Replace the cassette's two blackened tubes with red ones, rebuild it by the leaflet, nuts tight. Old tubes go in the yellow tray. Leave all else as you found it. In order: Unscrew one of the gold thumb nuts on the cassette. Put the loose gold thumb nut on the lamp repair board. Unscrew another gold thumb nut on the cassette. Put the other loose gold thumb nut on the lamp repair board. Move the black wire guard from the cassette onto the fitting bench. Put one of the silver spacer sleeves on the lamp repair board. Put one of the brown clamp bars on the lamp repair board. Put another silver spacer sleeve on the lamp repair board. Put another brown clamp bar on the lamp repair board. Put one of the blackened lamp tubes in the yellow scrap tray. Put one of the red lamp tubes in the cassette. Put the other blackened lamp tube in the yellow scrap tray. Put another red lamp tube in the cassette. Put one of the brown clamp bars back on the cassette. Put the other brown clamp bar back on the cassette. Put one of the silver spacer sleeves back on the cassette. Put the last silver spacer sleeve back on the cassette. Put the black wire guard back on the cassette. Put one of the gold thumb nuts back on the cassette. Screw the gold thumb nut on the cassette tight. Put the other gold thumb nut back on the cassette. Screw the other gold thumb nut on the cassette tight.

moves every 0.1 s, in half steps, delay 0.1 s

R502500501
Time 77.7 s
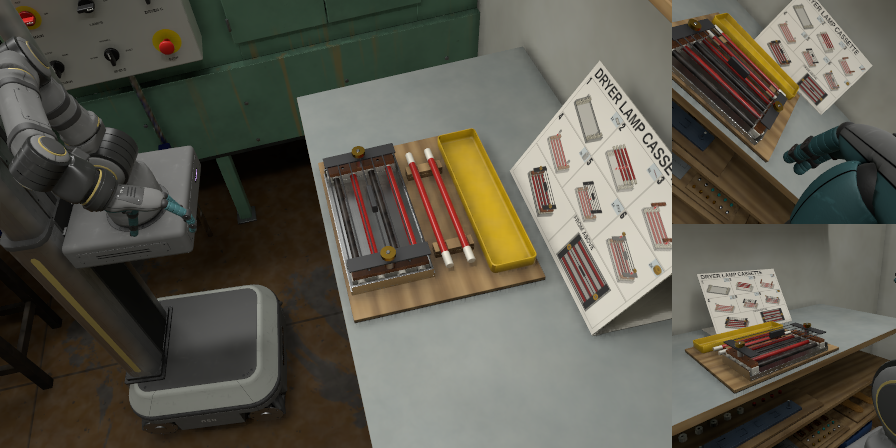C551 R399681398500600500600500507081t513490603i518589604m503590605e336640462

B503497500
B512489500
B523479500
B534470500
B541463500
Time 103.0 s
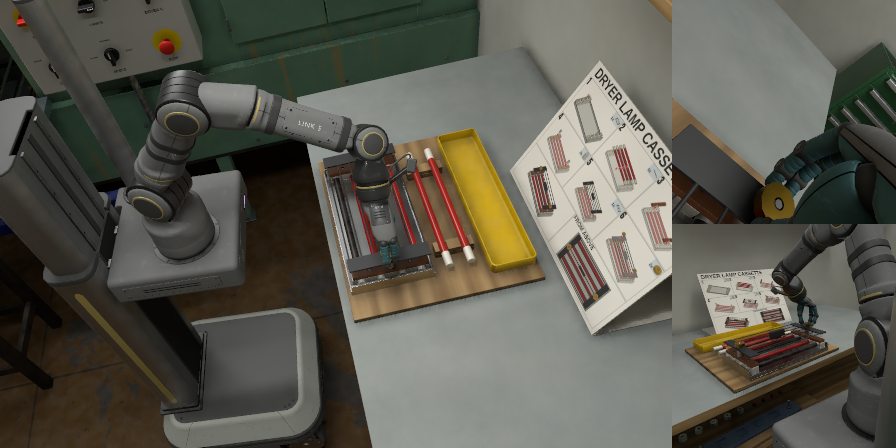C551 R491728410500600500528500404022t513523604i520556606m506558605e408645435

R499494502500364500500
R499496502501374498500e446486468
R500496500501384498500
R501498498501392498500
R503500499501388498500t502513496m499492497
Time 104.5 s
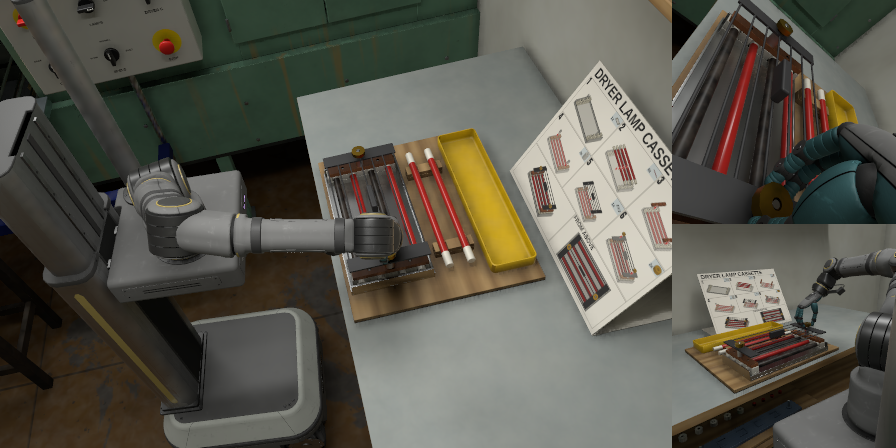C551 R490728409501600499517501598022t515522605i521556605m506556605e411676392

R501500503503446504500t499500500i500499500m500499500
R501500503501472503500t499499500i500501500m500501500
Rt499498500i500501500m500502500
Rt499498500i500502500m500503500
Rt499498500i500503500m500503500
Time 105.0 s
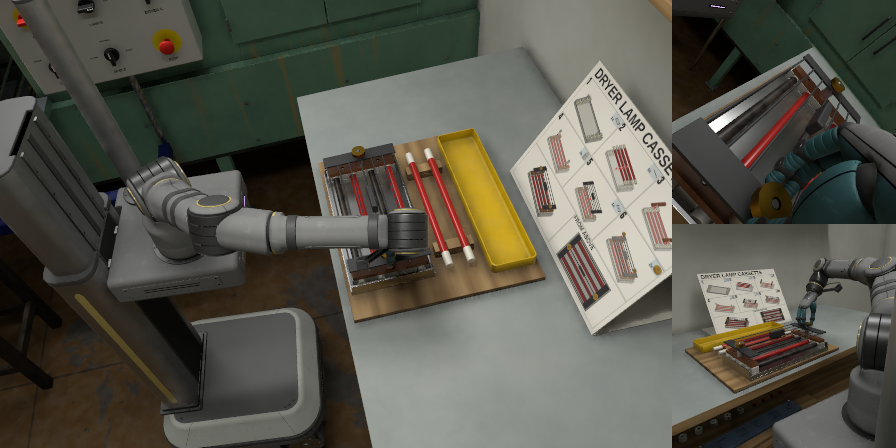C551 R491728409501600500477501597026t516519605i521557606m506558605e423682398

Rt498496500i500506500m500504500
Rt497496499
Rt498498500i499502500
R500498500502504501500m500501500
R499498502502524501500
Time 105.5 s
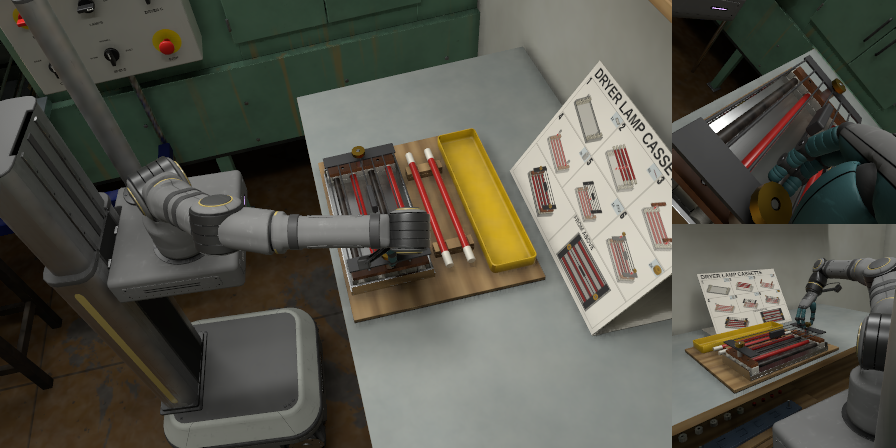C551 R491728410500600500477500597035t513515605i520563606m506562605e423682398

R499498502500550500500t499501500
R500498500500584500500e418460459
R500498500500610500500
R500498500500628500500
R497498501501636498500
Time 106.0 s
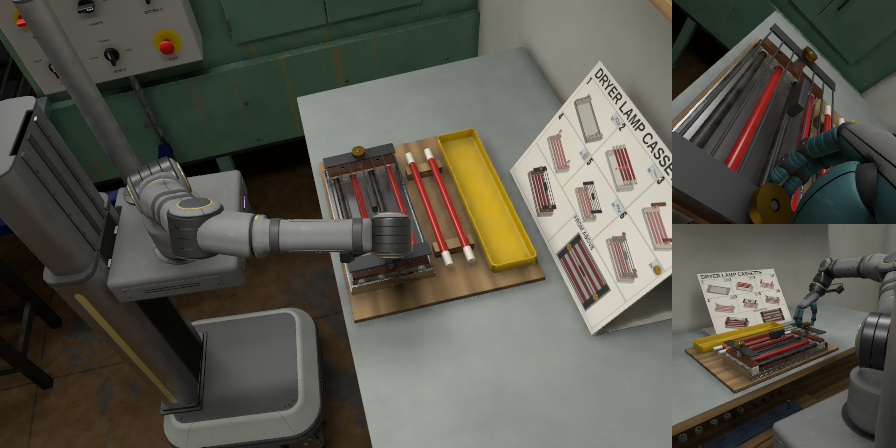C551 R491728410500600499512501599035t513515605i520563606m506563605e413677393

R497498501501638498500
R497498501501640498500
R498500499501640498500
R500500500500640500500
R498500499500630500500
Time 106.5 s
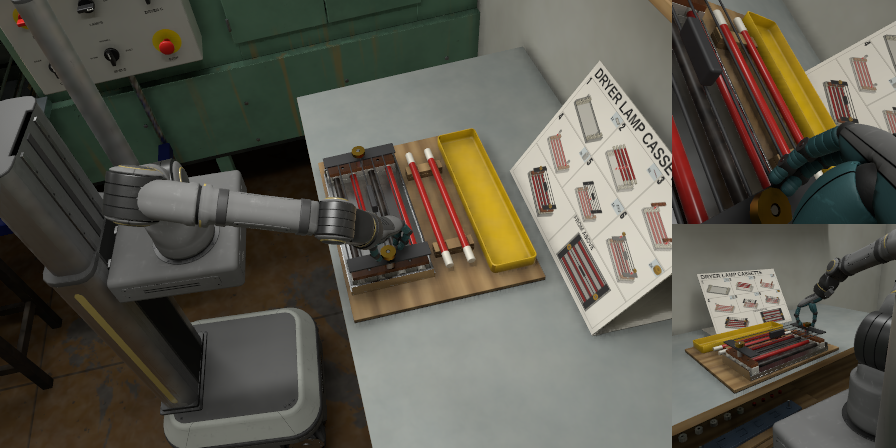C551 R490727410499600499591501542035t513515605i520563606m506563605e395652405

R499498497498620499500
R499492497499612497500
R501490498499608497500
R503488499499606497500i500501500
R504490500497612496500
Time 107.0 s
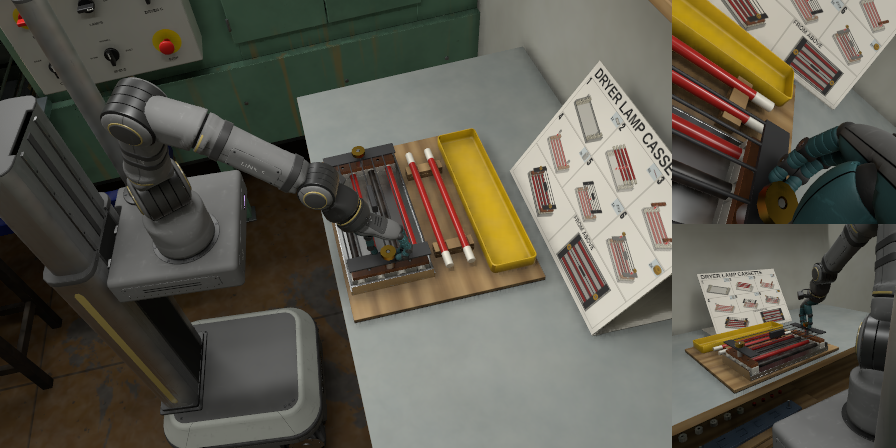C551 R490728410498600501596502472035t513515605i520563606m506563605e398643428

R504494497495622497500
R504496495494632499500e561522511
R504498495494638499500
R504500497493640501500
R503502499495640502500
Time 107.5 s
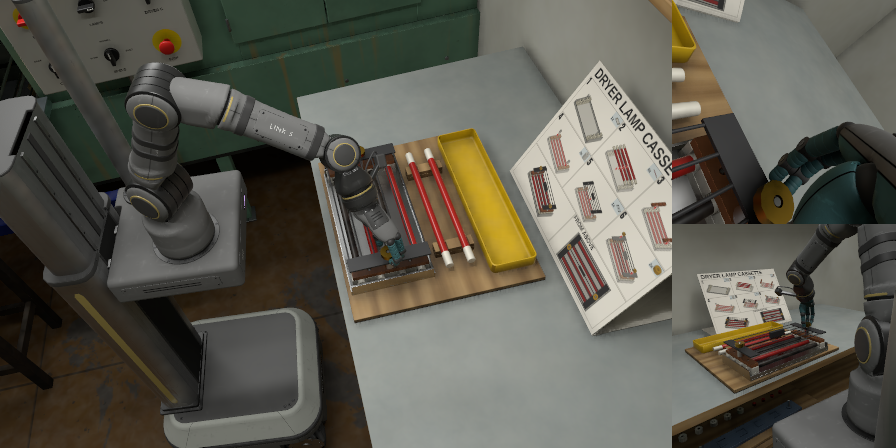C551 R490727410500600502545502411035t513516605i520563606m506563605e406644435

R502504501496640503500
R501504503496640503500t500502500i500498500m500499500
R499502502498626504500t500506500i500494500m500495500
R499502502498606504500
R499500502499558502500t500505500i500494500m500495500
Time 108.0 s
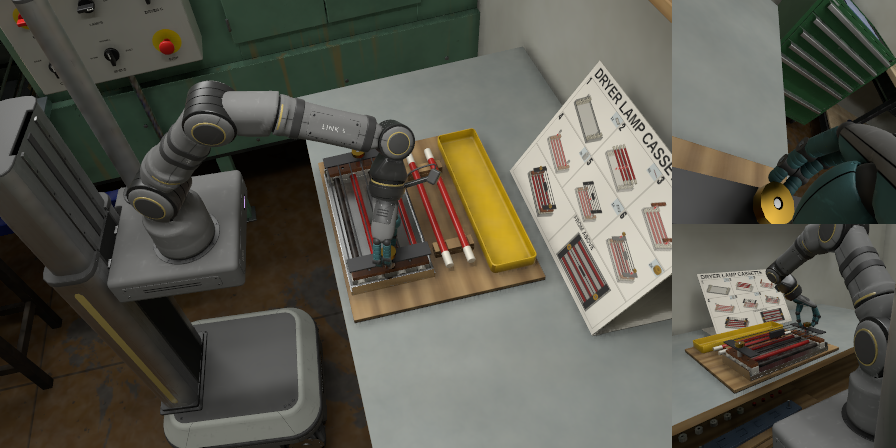C551 R491728410501600501455501411031t513518605i520561606m506561605e425657435

R499500502499502502500t500505500i500498500
R499500502500442500500t500501500i500498500m500499500e462462500
R499500502500396500500t501506498i499495498m499497498
R500498500500366500500t501512497i499492498m499494498
R500496500500352500500t501514496i499491498
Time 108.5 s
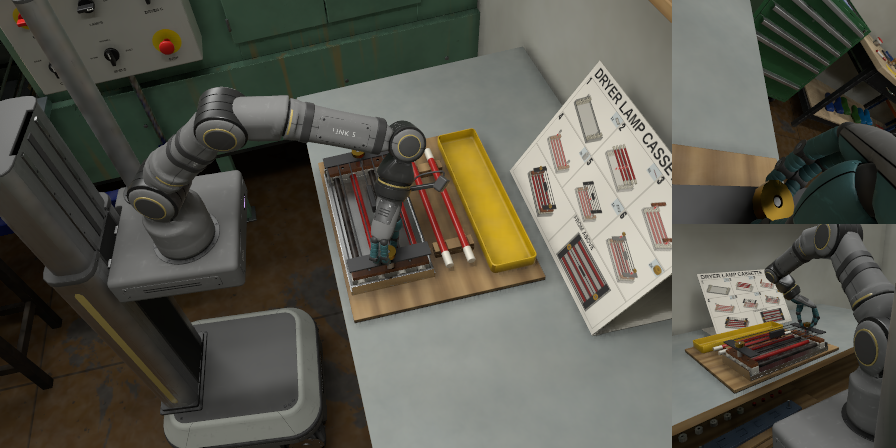C551 R491728410500600500454500411024t513521605i520558606m505558605e426657435

R500496500500346500500t501514496i499491498m500494498
R499494502500346500500t501515496
R501494503501350498500
R501494503503358499500
R501494503501368498500e440484472
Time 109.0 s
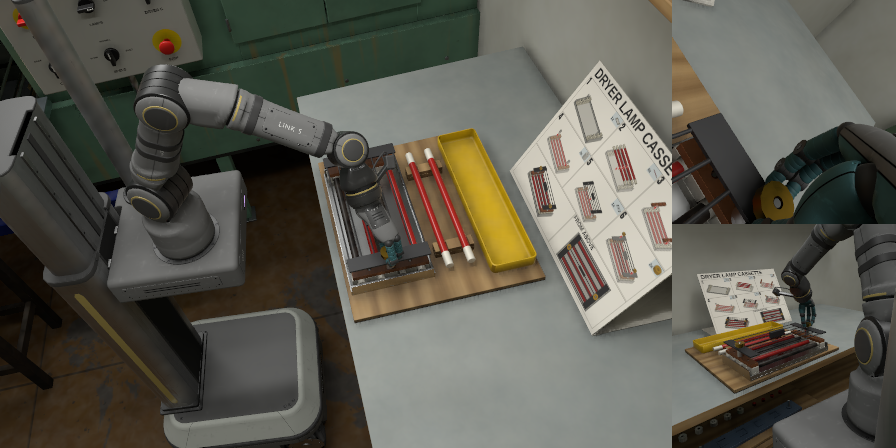C551 R490728410499600501558501419022t512522605i520557606m505557605e403643435

R501496503501380498500
R502496501499388497500
R502500501501388498500
R504498502502376496500
R504496502504362497500
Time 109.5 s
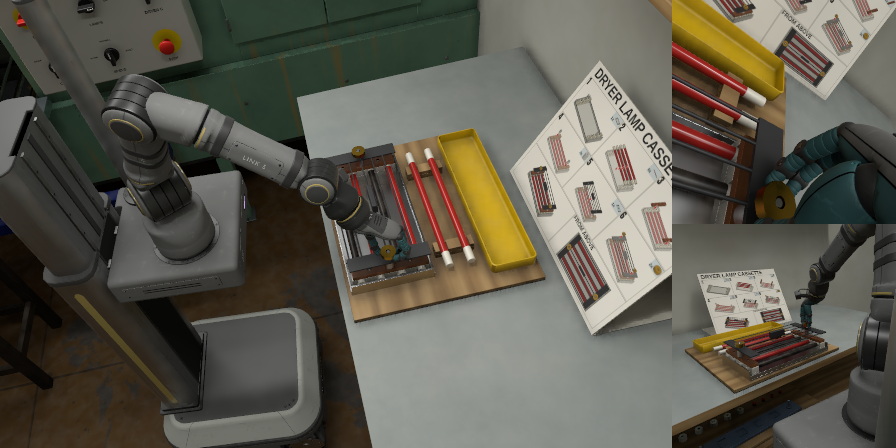C551 R490728410498600500598502478022t511523604i520557606m505558605e397643426

R504494500504350495500
R504494500504346495500
R504496500504344495500t504515496
R504498502504344497500
R501500503502344501500
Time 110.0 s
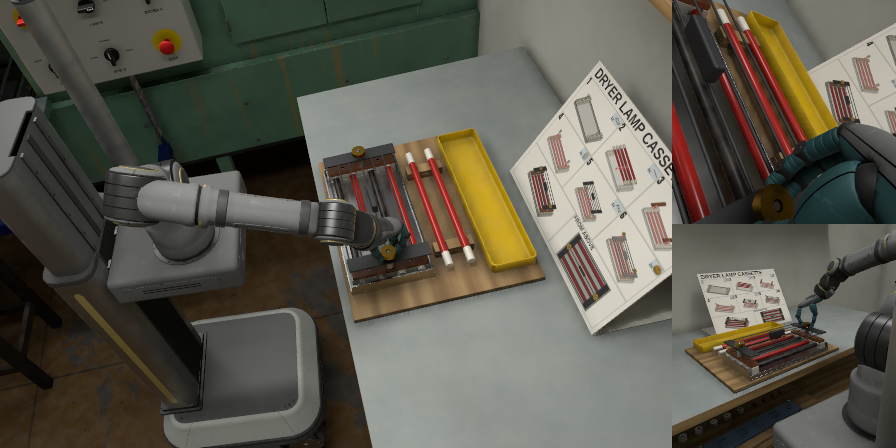C551 R490727409500600499566501575022t513521605i520556605m505556604e401667393

R501500503503354504500t500516495m500497499
R501500503503374504500
R498500504503404504500t499510498i499496499m500499500
R498500504501440503500t500501500i500499500
R498500504499466502500t500498500i500500499m500501500
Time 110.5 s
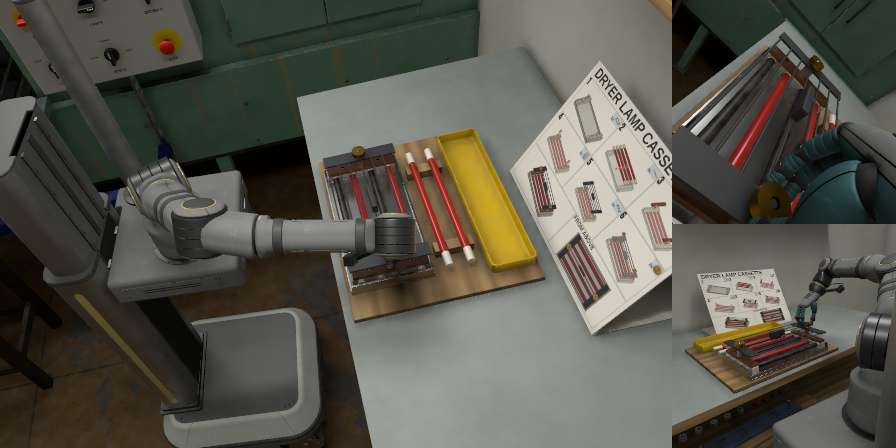C551 R491727409501600501487499599023t515521605i520557606m505556605e421681396

Rt500498500i500501500
R499502502t499498500i500502500m500502500
Rt500498500i500503500m500503500
R500502500499500502500t499495500i500506500m500506500
R500500500t499497500i500504500
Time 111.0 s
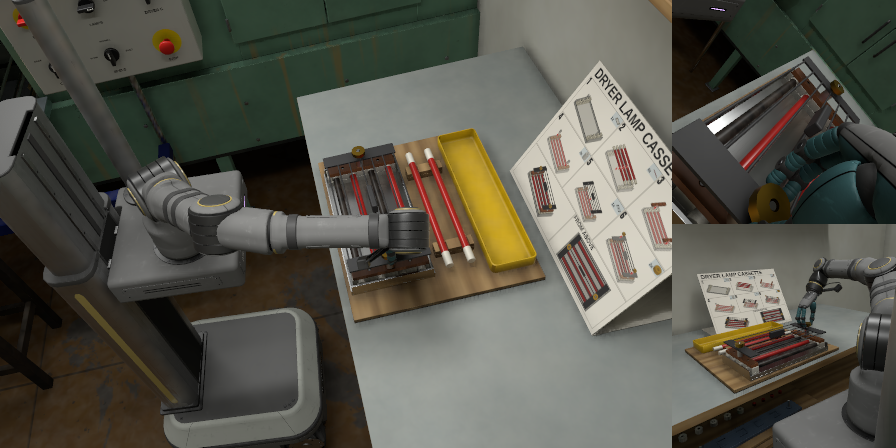C551 R491727410501600500477500597028t515517605i520559605m505558605e423682398

Rt498499500
R500500500499510502500m500501501
R500500500500530500500
R500500500500560500500e444476465
R500498500500592500500
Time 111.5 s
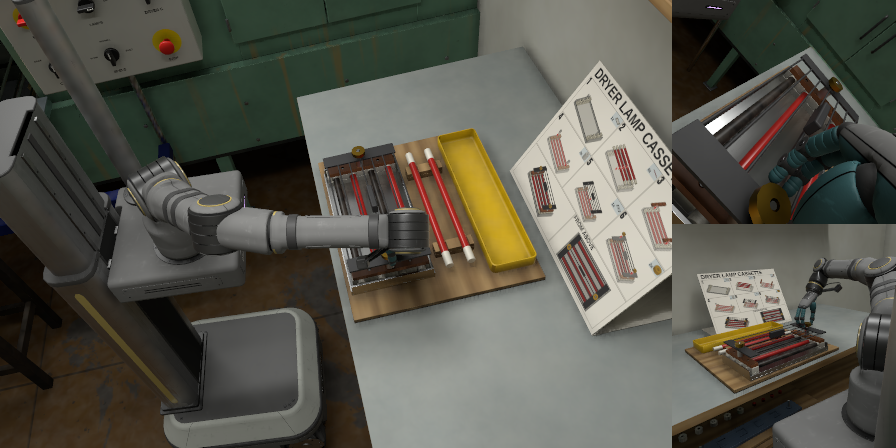C551 R491728410500600500481500598035t513515605i520563605m505563605e422682397

R499496502500616500500
R499498502500630500500
R497498501501638498500
R497498501501640498500
R498498499503640499500
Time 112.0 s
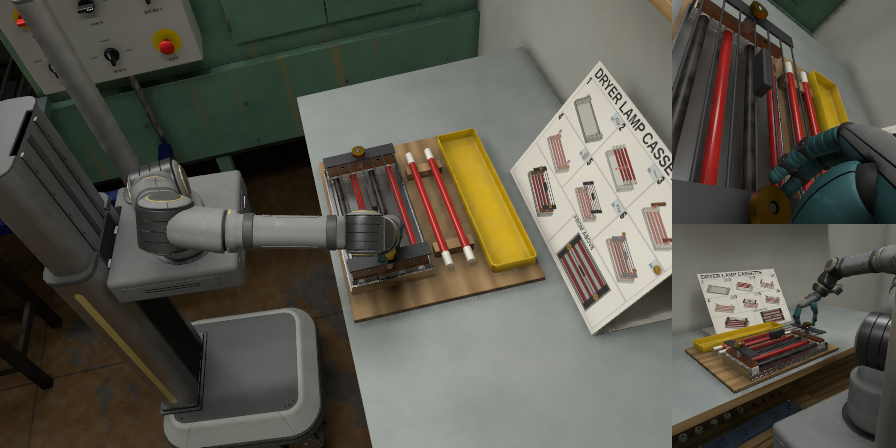C551 R491727410500600499559501581035t513515605i520563605m505563606e399665394

R500500500503640499500
R500500500500636500500
R498500499498628499500
R498496499498618499500
R501490498497612496500
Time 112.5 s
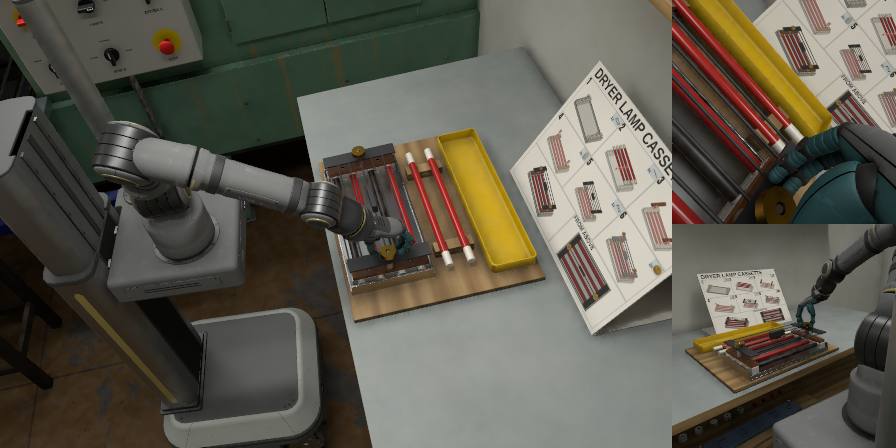C551 R490728410498600500599502512035t513515605i520563605m505563606e395648413

R503488499499606497500
R503488499497606496500
R504490497497616496500
R504494497495626497500
R506498496494636499500e567526507
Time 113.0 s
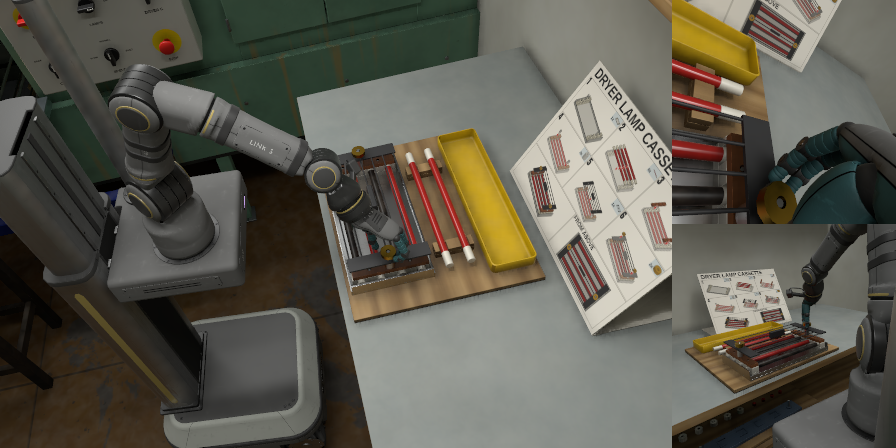C551 R490727410499600502576503435035t513515605i520563605m505563606e402643435

R506500496494638499500
R504502497496640500500
R501502498495640502500
R499502502496640503500
R499502502498638504500t500505500i500497500m500497500
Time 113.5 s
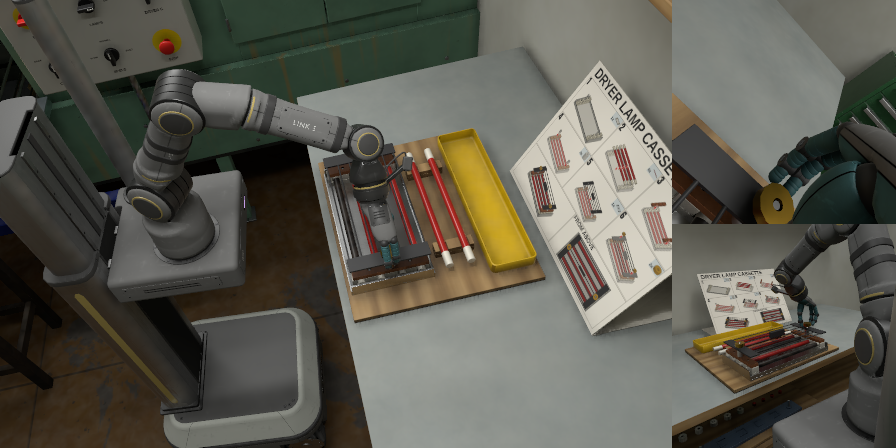C551 R491727410501600501504501400035t513515605i520563605m505563606e415649435

R500502504498620504500t500507500i500494500m500494500
R499500502498594504500t500507500
R499500502499540502500t500506500i500494500m500494500
R499500502499484502500t500506499i499500499m500500499e491490496
R500500500500426500500t501506498i499496499m500497498
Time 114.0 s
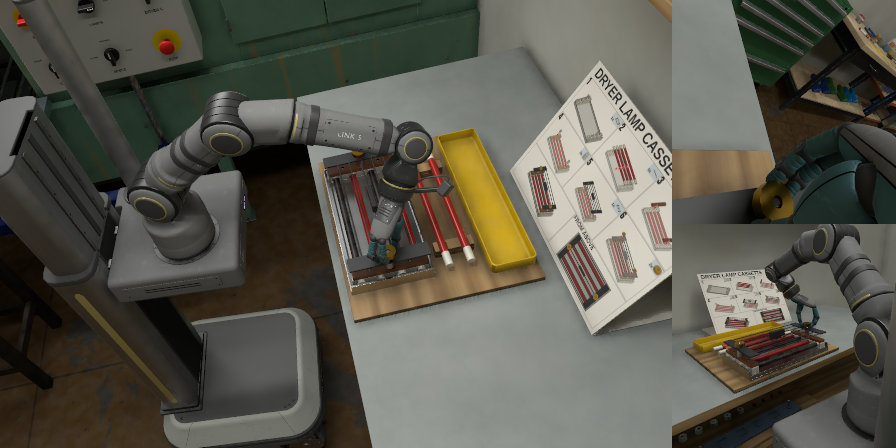C551 R491727410500600500435500424024t513522605i521558606m505558606e430662435

R500500500500386500500t501511496i499493498m500494497
R500498500500360500500t501515495i499490498m500491497
R500496500500350500500m500492498
R499496502500346500500
R499494502500348500500
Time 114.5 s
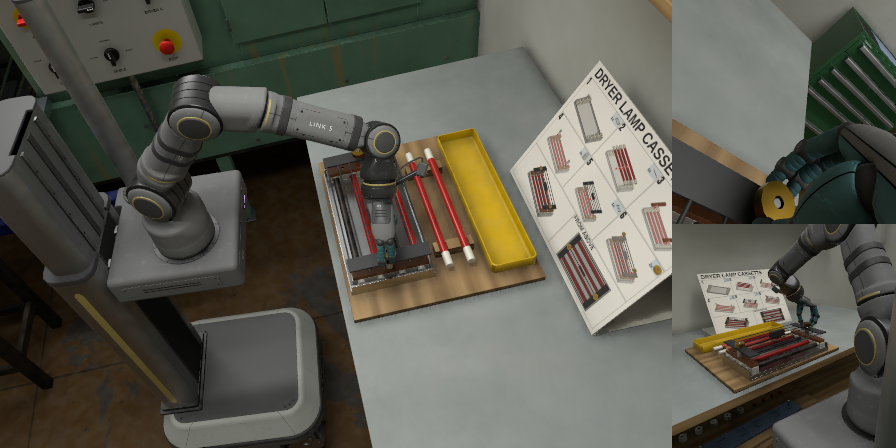C551 R490728410500600500508500400022t512523604i520557605m505557605e412647435

R501494503501354498500
R501494503503360499500e428476484
R501494503501372498500
R501496503501382498500
R504498502499390497500e469510421
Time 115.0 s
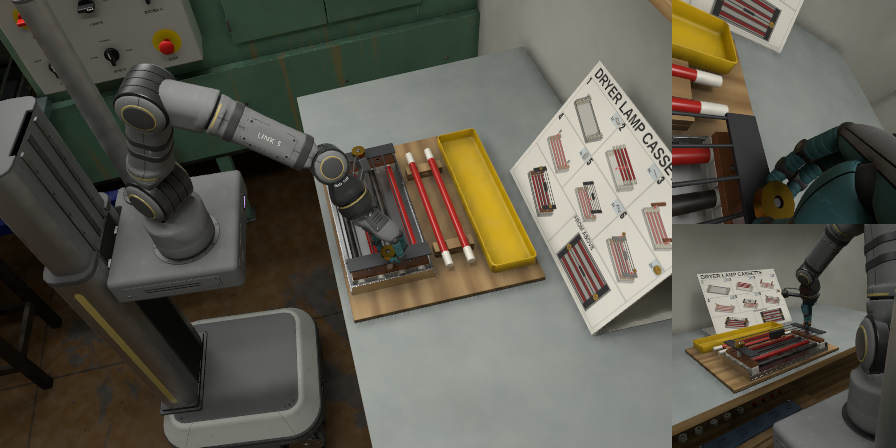C551 R490727410498600501586502448022t512524604i520558606m505558605e399642432

R504500502501386498500
R504498502502372496500
R504496502504358497500
R504494502506348496500
R504494502506346496500
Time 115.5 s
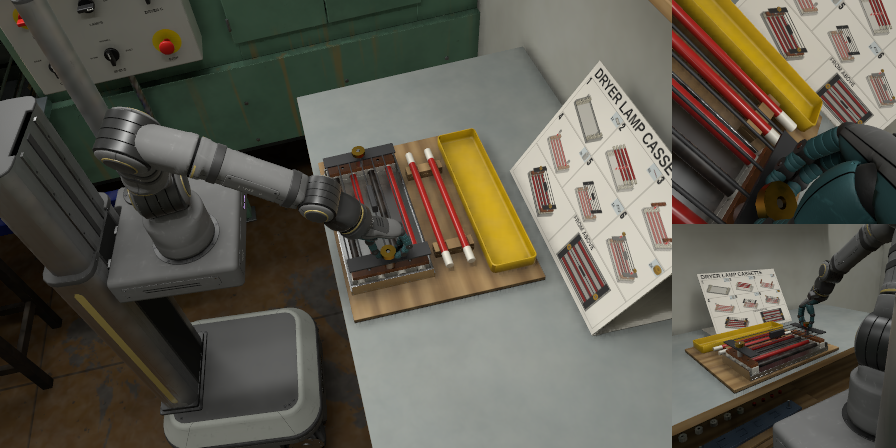C551 R490728410498600498598503518022t511523604i520557605m505557605e395649411

R504496502505344498500t504515496i499493498
R502498501504346500500
R501498503504344502500m500496498
R500498504504360502500
R500498504503382504500
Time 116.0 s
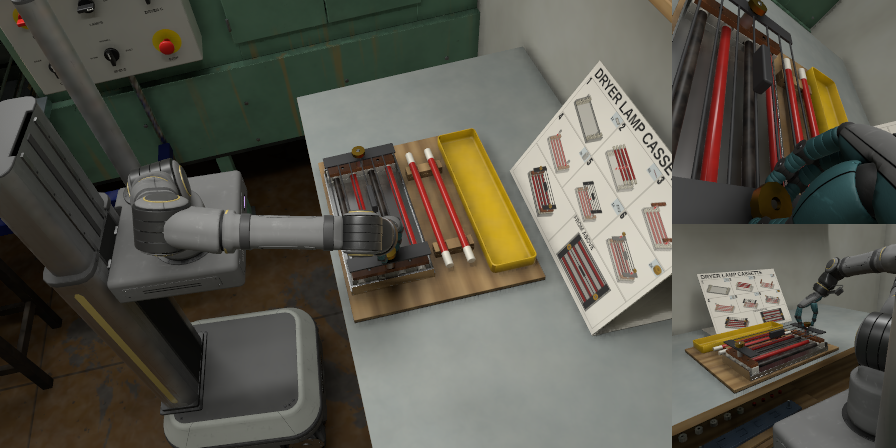C551 R491727409501600498535501594022t515522605i520557605m505555605e407673392

R498498504503416504500t499508498i499497499m500498499
R498498504503448504500t499500500i500499500m500500501
Rt499499500i500501500m500501500
Rt499498500i500501500m500502500
Rt500498500i500502500m500503500
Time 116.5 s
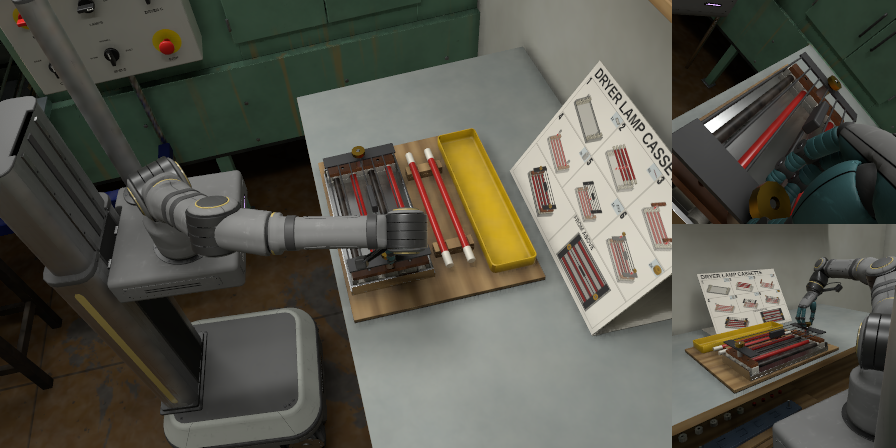C551 R491727410501600500478500598025t515519605i520558605m505556605e422682397

R499500502499498502500t500497500i500503500m500504500
Rt499496500i500504500m500505500
Rt498497500
R500500500m501503500
R500500500500516500500t499500500
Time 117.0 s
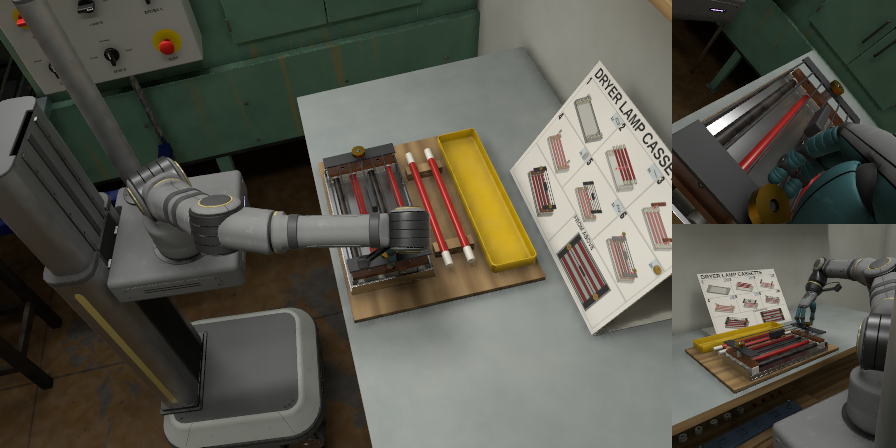C551 R491727410500600500477500597034t514515605i520562605m505562605e423682398

R500500500500538500500
R500500500500570500500
R500500500500600500500
R498498499500622500500e387432469
R498498499500634500500
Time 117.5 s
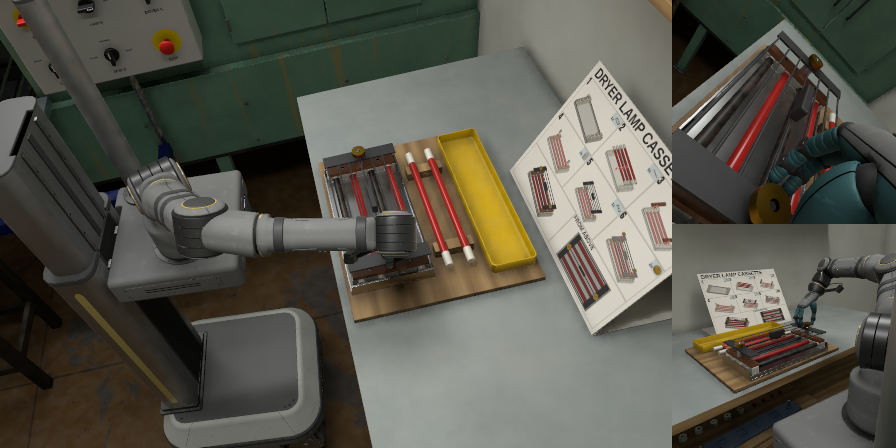C551 R491727410500600499505501600035t513515605i520563605m506563605e415678394

R497498501503638499500
R499498502501640498500
R499498502501640498500
R498500499501640498500
R498500499501634498500
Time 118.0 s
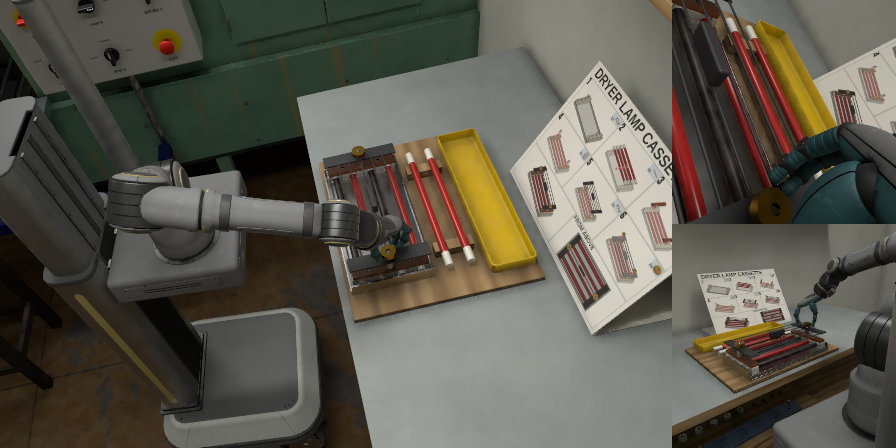C551 R491727410499600499587501549035t513515605i520563605m506563605e395655403

R499500497500626500500
R501496498498618499500
R503490499499612497500
R502486501497608496500
R503488499497610496500
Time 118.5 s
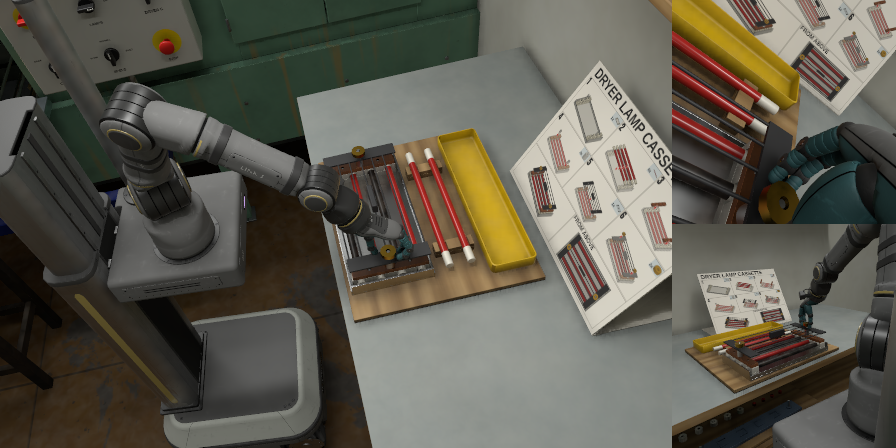C551 R490728410498600501595502469035t513515605i520563605m506563605e398643431

R504492497495620497500
R504496495494630499500
R504498495494636499500m500499500e575530505
R504500497494640499500
R503502499496640500500
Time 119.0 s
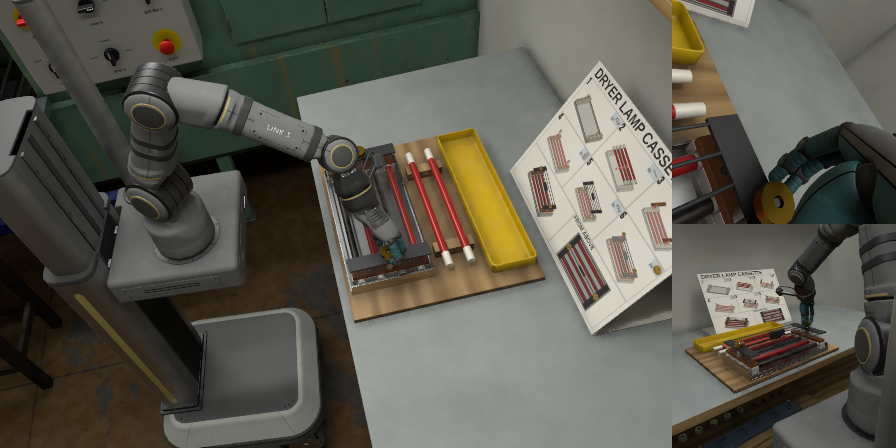C551 R490727410500600502550502413035t513515605i520563605m506564605e405644435

R502502501496640503500
R501502503496640503500
R499502502498632504500t499506500i500495500m500495500
R499502502498614504500
R499500502498574504500t500506500i500494500m500495500
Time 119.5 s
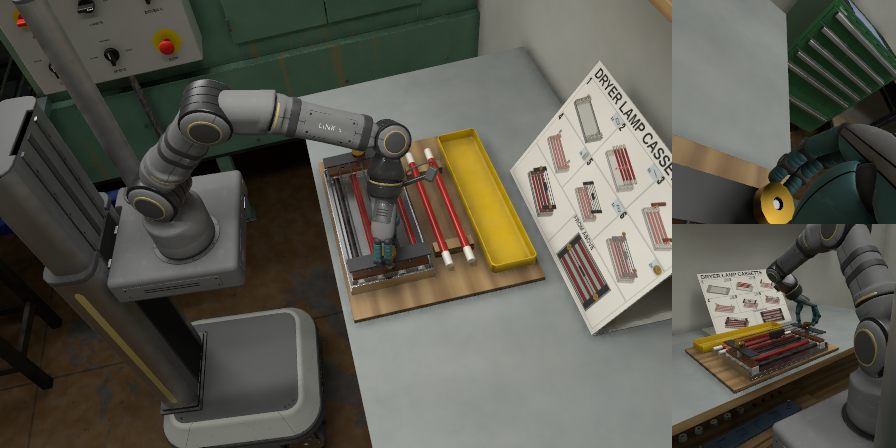C551 R491727410501600501460501408033t513517605i520562605m506562605e424656435

R499500502499518502500t500506500i500499500m500501500
R499498502500460500500t500506500m500501500e475474497
R499498502500410500500t500503499i499496499m500497499
R500498500500378500500t501508497i499491498m500493498
R500498500500360500500t501514495i498489497m499491497
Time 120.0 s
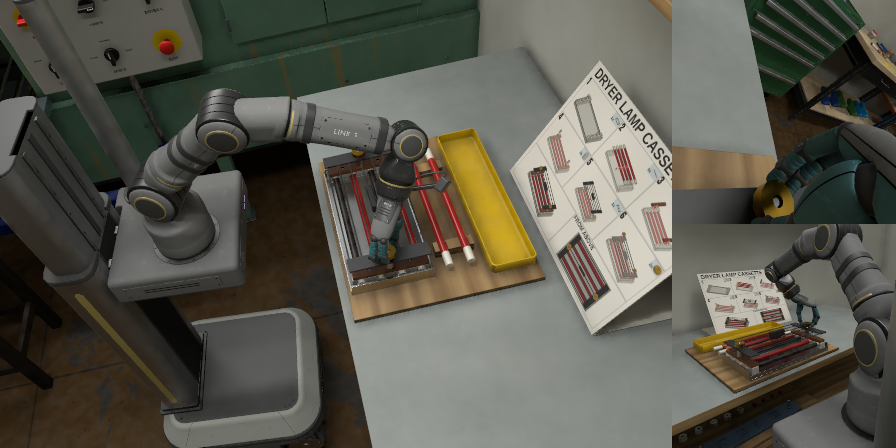C551 R491727410500600500456500410024t513523605i520559606m506559605e423655435

R499496502500352500500t501516495
R499496502500350500500m500493498
R499494502500352500500t502516495
R499494502500358500500
R499494502501366498500
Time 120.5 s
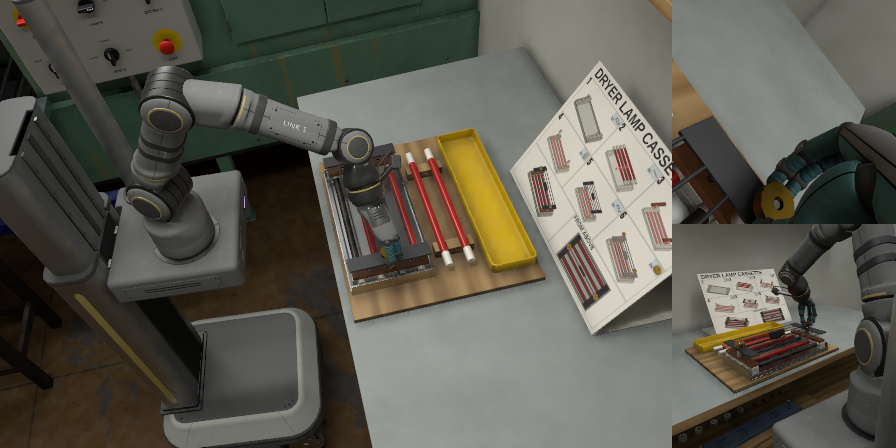C551 R490727410499600501551501414022t512523604i520558605m505558605e404644435

R501496503501378498500e452488466
R502496501501386498500
R502498501501390498500
R504498502501382498500
R504496502504372497500
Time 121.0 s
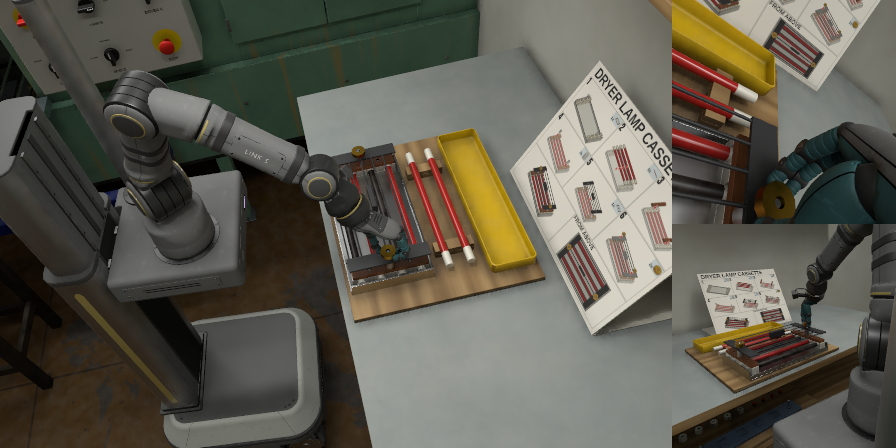C551 R490727410498600499597502477022t511524604i520558605m505559605e397644424

R504494502504360495500
R504492502506354496500
R504492502506350496500
R502492501505354498500
R502496501504374500500
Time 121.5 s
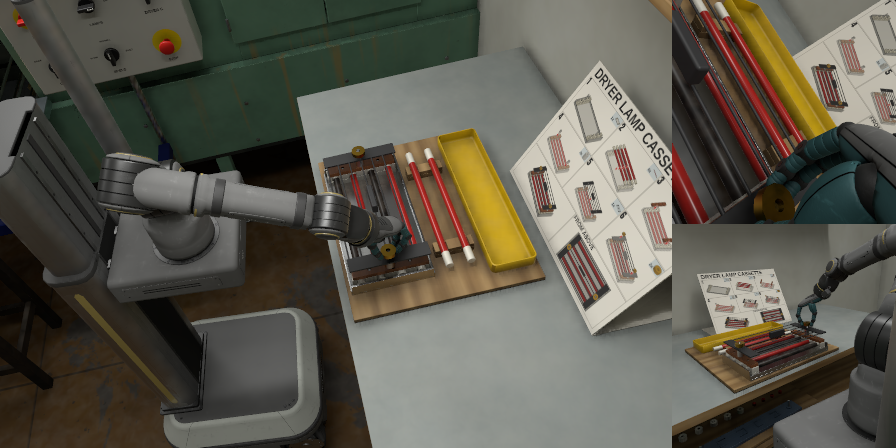C551 R490727410499600498582501557022t511522604i519556605m505557605e396659398

R502498501504400502500
R502500501504436502500
hold
hold
hold
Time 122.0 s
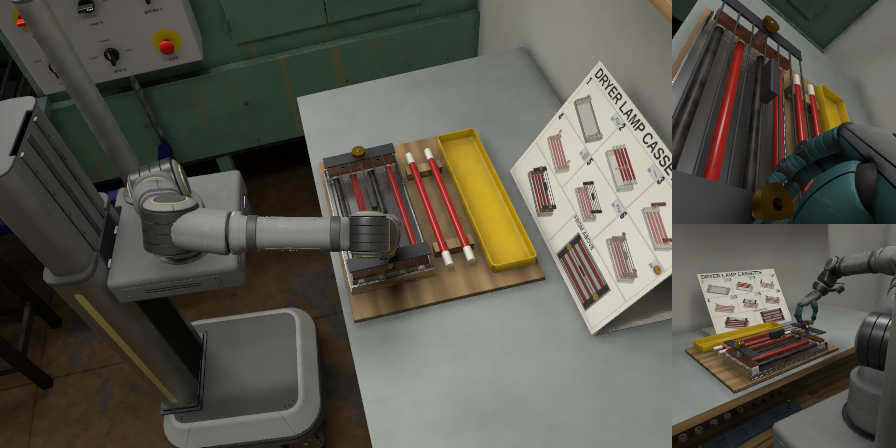C551 R491726410501600500532500595022t512522604i520556605m505556605e407673392

hold
R499498502499502502500
R499480502499510502500
R494458495500522500500
R475444473500544500500
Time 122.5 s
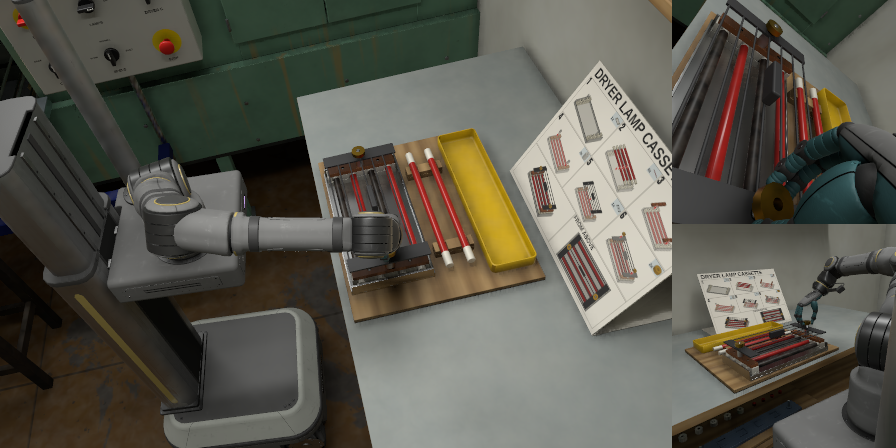C551 R490726410500600500532500595022t512522604i520556605m505557605e408673392

R450446447500566500500
R432478428500582500500
R426518423500590500500e377444517
R439574433502592501500
R453616449502592501500
